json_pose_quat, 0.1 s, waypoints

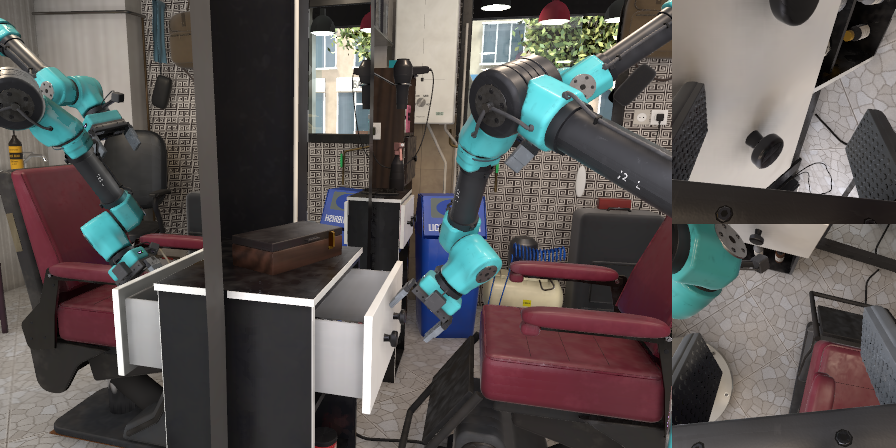R 516 -240 440, 55 26 -79, 64 -75 19, 94. L 632 -45 96, 64 21 -74, -70 -23 -67, 94. Camera 167 924 509, 56 -81 -19, -82 -57 1
{"right": {"position": [0.516, -0.240, 0.440], "rotation": [0.021, -0.878, -0.356, -0.320], "gripper": 0.094}, "left": {"position": [0.632, -0.045, 0.096], "rotation": [0.292, -0.757, 0.546, -0.209], "gripper": 0.094}}

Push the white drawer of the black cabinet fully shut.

{"left": {"position": [0.666, -0.033, 0.095], "rotation": [0.290, -0.755, 0.549, -0.209]}}
